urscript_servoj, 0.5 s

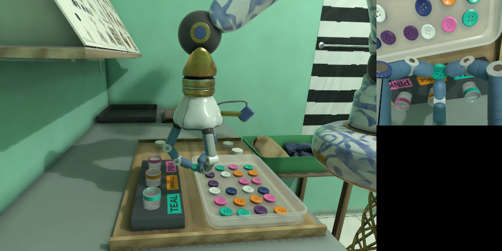R joints -41 46 -33 89 28 54 -55, 550 168 878, -1 -1 -100, 58 81 -1, 19, tips 0 -17 132, 15 9 132, -15 9 132. Torso joints 524. Base. Camera 570 591 1092, 0 -96 -28, -100 0 2
servoj([-0.7105, 0.8021, -0.5676, 1.5547, 0.4956, 0.9406, -0.9652])
rq_move(221)
set_thumb([0.000, -0.017, 0.132])
set_index([0.015, 0.009, 0.132])
set_middle([-0.015, 0.009, 0.132])
set_torso([0.524])
set_base([0.000, 0.000, 0.0000])

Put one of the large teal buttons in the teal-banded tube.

servoj([-0.6142, 1.0654, -0.5172, 1.0111, 0.4816, 1.1744, -0.8514])
rq_move(248)
set_thumb([0.000, -0.015, 0.130])
set_index([0.011, 0.006, 0.129])
set_middle([-0.011, 0.007, 0.130])
set_base([0.000, 0.000, -0.0001])
